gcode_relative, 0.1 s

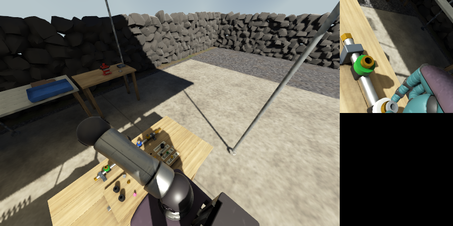R 567 74 61, 0 0 -100, 81 58 0, 7, tips 16 31 124, 15 61 126, 7 45 63, -10 42 56, -22 41 51. Base. Camera 1 94 886, 51 -53 -68, -72 -69 0

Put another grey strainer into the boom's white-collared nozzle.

G91 G1 X-0.2 Y-0.1 Z-0.8 A0.0 B0.0 C0.0 S0.0
